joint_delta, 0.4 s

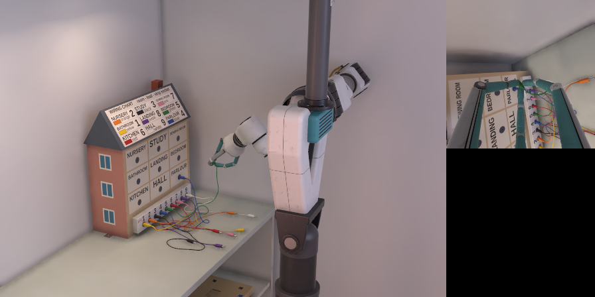R joints 69 92 -111 124 2 -55 -51, 514 -544 186, 67 -38 -64, -33 61 -72, 8, tips 0 -11 198, 9 5 199, -9 5 199. Torso joints 523. Base. Camera -472 1439 1011, 41 -85 -33, -90 -43 -1

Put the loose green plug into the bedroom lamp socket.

R466506513418344674260492t500502499i485496494m514498495 B500500500
